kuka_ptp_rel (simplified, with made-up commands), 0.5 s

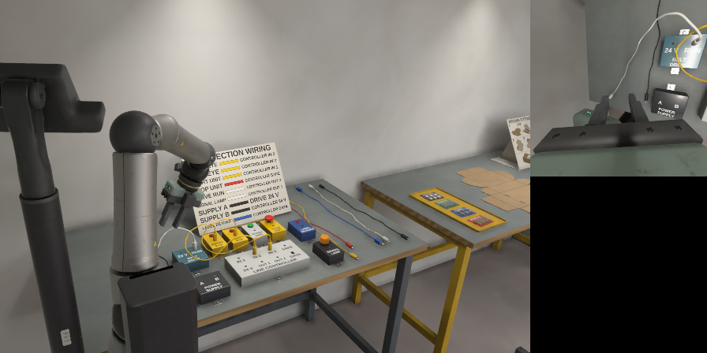R joints 16 11 -28 112 27 77 -62, 376 -181 236, 7 45 -89, 13 -89 -44, 36. Torso joints 515. Base. Camera -748 166 882, 79 -47 -39, -50 -87 3

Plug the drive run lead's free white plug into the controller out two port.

PTP_REL {A1 -9.86, A2 3.21, A3 1.74, A4 8.31, A5 -8.44, A6 3.24, A7 35.21}
